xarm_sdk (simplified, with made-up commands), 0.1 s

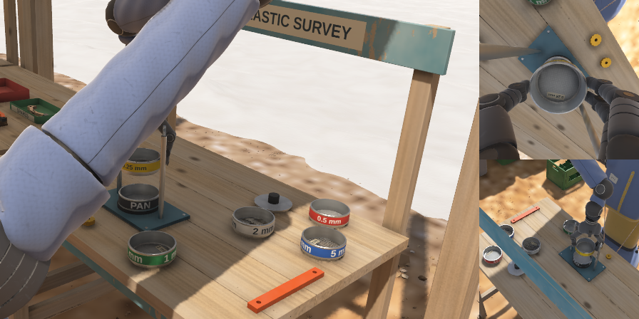R 661 146 147, 0 0 -100, -65 76 0, 96, tips 0 -62 177, 15 56 178, -15 57 178. Base. Camera -196 -837 652, 74 57 -36, 64 -76 9
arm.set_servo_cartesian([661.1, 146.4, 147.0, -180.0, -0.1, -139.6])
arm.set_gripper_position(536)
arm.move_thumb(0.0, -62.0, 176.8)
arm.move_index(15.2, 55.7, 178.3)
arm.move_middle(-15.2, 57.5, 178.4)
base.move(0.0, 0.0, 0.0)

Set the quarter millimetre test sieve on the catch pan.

arm.set_servo_cartesian([661.3, 146.5, 115.2, -180.0, 0.1, -139.6])
arm.set_gripper_position(453)
arm.move_thumb(0.0, -51.2, 176.6)
arm.move_index(15.2, 45.1, 178.2)
arm.move_middle(-15.2, 50.9, 178.2)
base.move(-0.1, 0.0, 0.0)
